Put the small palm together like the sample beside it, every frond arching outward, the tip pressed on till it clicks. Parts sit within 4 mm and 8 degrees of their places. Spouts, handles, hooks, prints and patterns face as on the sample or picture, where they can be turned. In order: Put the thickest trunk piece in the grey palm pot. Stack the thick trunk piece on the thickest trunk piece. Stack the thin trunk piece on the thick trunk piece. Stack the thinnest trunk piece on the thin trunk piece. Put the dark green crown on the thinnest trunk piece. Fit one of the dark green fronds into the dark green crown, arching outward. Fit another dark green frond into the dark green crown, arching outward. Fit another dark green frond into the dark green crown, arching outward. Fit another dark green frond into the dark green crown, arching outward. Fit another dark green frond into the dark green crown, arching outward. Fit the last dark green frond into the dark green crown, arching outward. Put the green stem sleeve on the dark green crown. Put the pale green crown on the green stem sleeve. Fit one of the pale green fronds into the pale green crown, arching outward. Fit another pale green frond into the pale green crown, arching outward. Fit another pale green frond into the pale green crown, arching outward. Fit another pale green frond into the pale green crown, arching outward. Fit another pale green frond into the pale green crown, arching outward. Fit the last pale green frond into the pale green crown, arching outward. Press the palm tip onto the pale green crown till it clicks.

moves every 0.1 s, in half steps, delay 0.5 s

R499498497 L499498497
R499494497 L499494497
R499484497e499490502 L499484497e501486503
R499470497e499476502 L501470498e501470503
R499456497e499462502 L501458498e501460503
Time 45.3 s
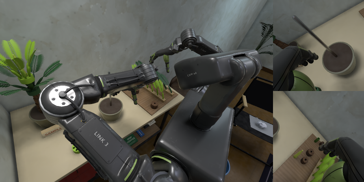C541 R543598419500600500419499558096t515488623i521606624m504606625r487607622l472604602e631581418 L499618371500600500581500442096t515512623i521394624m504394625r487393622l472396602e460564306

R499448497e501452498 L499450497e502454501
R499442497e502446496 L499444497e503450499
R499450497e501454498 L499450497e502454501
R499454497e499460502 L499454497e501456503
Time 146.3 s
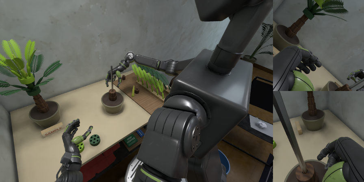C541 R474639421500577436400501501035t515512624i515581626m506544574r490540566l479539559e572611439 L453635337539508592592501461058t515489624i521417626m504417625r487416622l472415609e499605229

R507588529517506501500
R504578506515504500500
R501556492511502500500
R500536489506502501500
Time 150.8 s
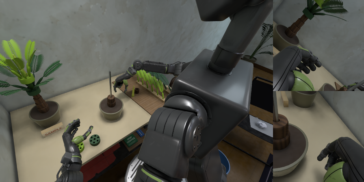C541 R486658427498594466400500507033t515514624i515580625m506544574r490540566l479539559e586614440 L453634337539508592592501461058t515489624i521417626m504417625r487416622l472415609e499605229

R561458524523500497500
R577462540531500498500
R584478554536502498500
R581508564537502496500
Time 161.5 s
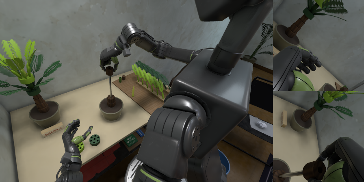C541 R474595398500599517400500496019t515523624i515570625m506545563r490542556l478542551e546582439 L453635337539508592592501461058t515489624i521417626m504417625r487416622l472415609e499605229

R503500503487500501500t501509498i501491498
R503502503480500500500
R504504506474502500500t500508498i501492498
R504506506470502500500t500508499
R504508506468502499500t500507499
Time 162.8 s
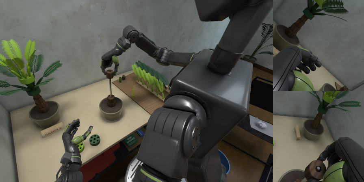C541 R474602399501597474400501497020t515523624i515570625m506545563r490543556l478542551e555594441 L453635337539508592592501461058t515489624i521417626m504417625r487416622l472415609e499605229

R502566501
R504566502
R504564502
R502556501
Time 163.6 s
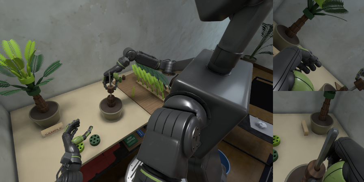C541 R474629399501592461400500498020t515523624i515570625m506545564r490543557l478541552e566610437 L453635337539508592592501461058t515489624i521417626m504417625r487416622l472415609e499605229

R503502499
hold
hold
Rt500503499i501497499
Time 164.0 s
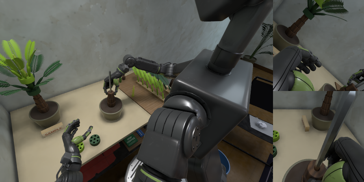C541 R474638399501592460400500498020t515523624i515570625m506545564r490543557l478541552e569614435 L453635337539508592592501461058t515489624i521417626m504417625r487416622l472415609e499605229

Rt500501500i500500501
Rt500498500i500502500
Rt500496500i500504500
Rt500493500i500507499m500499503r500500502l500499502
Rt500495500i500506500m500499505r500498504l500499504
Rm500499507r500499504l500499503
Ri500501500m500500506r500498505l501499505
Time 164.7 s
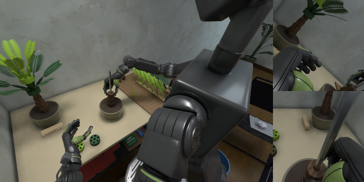C541 R474639399501592460400500498021t515522624i515570625m506545564r490543557l478541552e569615434 L453635337539508592592501461058t515489624i521417626m504417625r487416622l472415609e499605229

R502490505m500500505r500499505
R503474512r500498503l500499504
R504460517m500500502r500500502l500500502
R503452519r500500501
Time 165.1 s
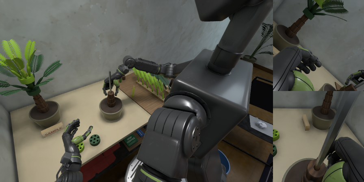C541 R474639399502592460400501497027t515517624i515576625m506544565r490543558l478540552e569615434 L453635337539508592592501461058t515489624i521417626m504417625r487416622l472415609e499605229

R501454518
R502462516
R502474512
hold
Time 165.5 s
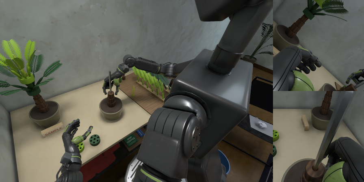C541 R474638400501592460400501498030t515516624i515578625m506544573r490541564l479539558e569614435 L453635337539508592592501461058t515489624i521417626m504417625r487416622l472415609e499605229

hold
hold
hold
hold
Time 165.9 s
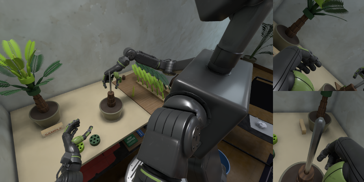C541 R474629403501592460400500497030t515516624i515578625m506544574r490540566l479539559e567610438 L453635337539508592592501461058t515489624i521417626m504417625r487416622l472415609e499605229

R503498499
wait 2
R503498499
Re504478517
Re508458532
R504498502e508448536
Re505446533
R504498502e503448528
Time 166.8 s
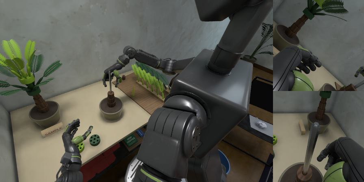C541 R474626404501592460400500498030t515516624i515578625m506544574r490540566l479539559e567609438 L453635337539508592592501461058t515489624i521417626m504417625r487416622l472415609e499605229

Re502448525
Re499446522
Re498446519
R504498502e498452514
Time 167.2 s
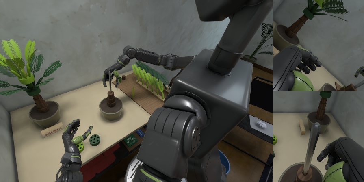C541 R473627404501592461400500497030t515516624i515578625m506544574r490540566l479539559e568601444 L453635337539508592592501461058t515489624i521417626m504417625r487416622l472415609e499605229

R504500502e495472507
hold
hold
hold
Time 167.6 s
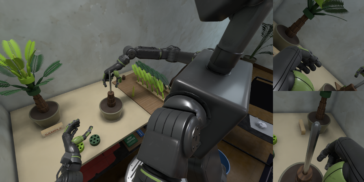C541 R474627404501592460400500497030t515516624i515578625m506544574r490540566l479539559e569590449 L453635337539508592592501461058t515489624i521417626m504417625r487416622l472415609e499605229

R506504516500502500500t500502500i500498500
R510510533503504499500t500507500i501494500m500500498r500500498l500500499
R513518551507510499500t500503500i501498500m499500500r499500500l501500500
R514526567511518500500t500499500i500501500m500500501r500500501l500500501
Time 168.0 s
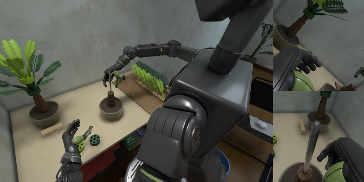C541 R474627404501592461400500497030t515516624i515578625m506544574r490540566l479539559e569583451 L453635337539508592592501461058t515489624i521417626m504417625r487416622l472415609e499605229

R518534584518528499500l500500501
R520538596523534497500
R518538599524536495500
R516540599524538495500
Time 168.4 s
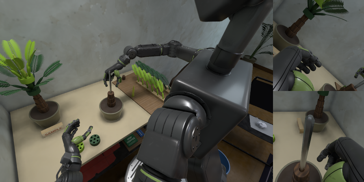C541 R474628408501592461400501499027t515517624i515576625m506544574r490540565l479539559e570583452 L453635337539508592592501461058t515489624i521417626m504417625r487416622l472415609e499605229

R514540598525538493500
R515540600524538491500e496504498
R513540601523538488500e485502495
R511538601523536488500
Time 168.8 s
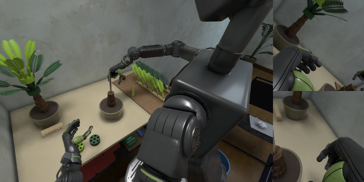C541 R477635426496596473402501518028t515517624i515577625m506544575r490540566l479539560e577584453 L453634337539508592592501461058t515489624i521417626m504417625r487416622l472415609e499605229

R511540601522536485500
R513540601520536485500
R511538601516532487500
R511536596511524490500
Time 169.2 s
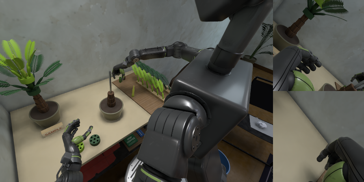C541 R480645449497600491411501545029t515517624i515577625m506544575r490540566l479539560e579585454 L453635337539508592592501461058t515489624i521417626m504417625r487416622l472415609e499605229

R511532585507514494500
R509524569
R507516549502500501500
R505510533
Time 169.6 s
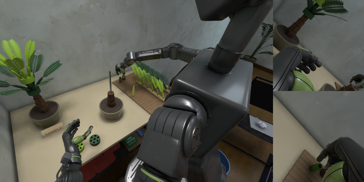C541 R483654472507600506427501568029t515517624i515577625m506544575r490540566l479539560e573587451 L453635337539508592592501461058t515489624i521417626m504417625r487416622l472415609e499605229

R503504514
hold
hold
hold
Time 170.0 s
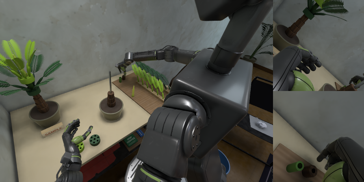C541 R486661489514599510436501577029t515517624i515577625m506544575r490540566l479539560e566590448 L453635337539508592592501461058t515489624i521417626m504417625r487416622l472415609e499605229

hold
R503510503e490498498
R504522506
R504528506
R507532505
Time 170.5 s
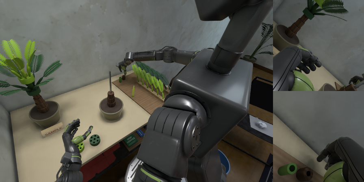C541 R486663495513599511436500577029t515517624i515577625m506544575r490540566l479539560e565591447 L453634337539508592592501461058t515489624i521417626m504417625r487416622l472415609e499605229

R507534505
R507532505
R506528502
R506522502
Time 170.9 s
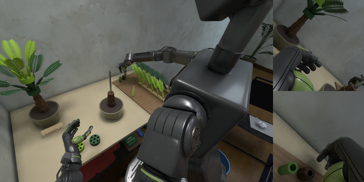C541 R486666496513598511436500577029t515517624i515577625m506544575r490540566l479539560e563591446 L453635337539508592592501461058t515489624i521417626m504417625r487416622l472415609e499605229

R502510501
hold
hold
R503498499
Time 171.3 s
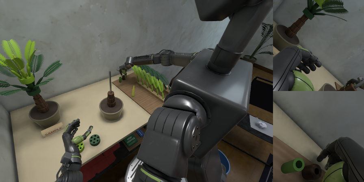C541 R488674497514599511436501577029t515517624i515577625m506544575r490540566l479539560e561595443 L453634337539508592592501461058t515489624i521417626m504417625r487416622l472415609e499605229

Rt500506500i500496500
R503498499500502500500
Ri500496500
Rt500504500i500496500
Rt500504500i500496500
Ri500496500
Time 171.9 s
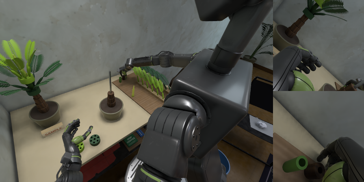C541 R488676498513599511436500577029t515517624i515577625m506544575r490540566l479539560e559597442 L453634337539508592592501461058t515489624i521417626m504417625r487416622l472415609e499605229

Rt500504500i500496500
Rt500504500i500496500
Rt500504500i500496500
Rt500503499i500497499m500500499
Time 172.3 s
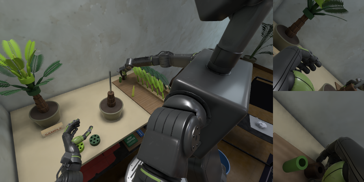C541 R488677498514598511436500577020t515523624i515572625m506544575r490540566l479539560e559597442 L453635337539508592592501461058t515489624i521417626m504417625r487416622l472415609e499605229

Rt500508498i501492498m500500497r500500498l500500498
Rt501513496i502487496r500500497l501500497
Rt501514496m500500497
Ri502486496m500500497r500500497l501501497
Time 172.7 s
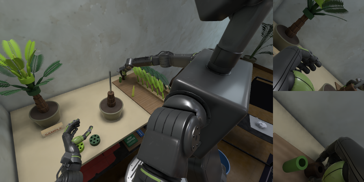C541 R488676498514598511436500577015t516526625i515568625m506544575r490540566l479539560e559597442 L453634337539508592592501461058t515489624i521417626m504417625r487416622l472415609e499605229

Rm500500497r500500497
Rm500500497l500500498
Rm500500497r499500497l500500498
R503496499
R503484499m500500497r500500497l500501498
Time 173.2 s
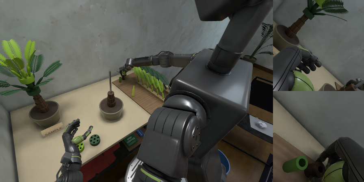C541 R488676498514598511436500577012t516528624i516567625m507544571r491540564l479539557e559597442 L453634337539508592592501461058t515489624i521417626m504417625r487416622l472415609e499605229

R503470499
R503454497500498500500m500500497r500501498l500501498
R504442491
R509426480500496500500
R511412464500492500500m500501499r500501499l500501499e552454536
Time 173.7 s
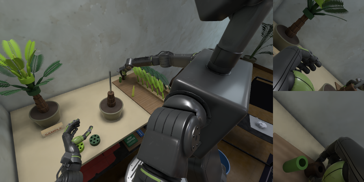C541 R488676497514598511436500577012t516528624i516567625m507544567r490540560l479540554e559597442 L453635337539508592592501461058t515489624i521417626m504417625r487416622l472415609e499605229

R510404446500488500500e551450533
R509408430498486499500
R504412421498484499500r500501499
R499416417498484499500
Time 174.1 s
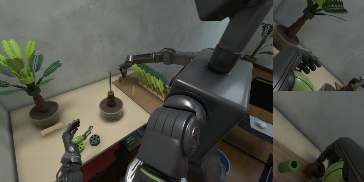C541 R488668497513598511436500577012t516528624i515567625m507544564r490541558l478541552e564593446 L453634337539508592592501461058t515489624i521417626m504417625r487416622l472415609e499605229

R494418414499484497500
R488420412499486497500
R481420413498486499500e482468501
R476420413498484499500e472464499
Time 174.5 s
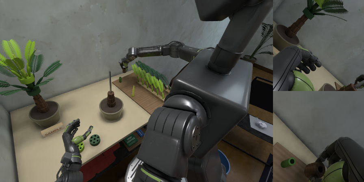C541 R490648486512598513430499571013t516528624i515567625m507545563r490542557l478542551e576583453 L453634337539508592592501461058t515489624i521417626m504417625r487416622l472415609e499605229

R474420415498484499500e465464496
R472424414498484499500
R470422417500486500500
R470422419500486500500
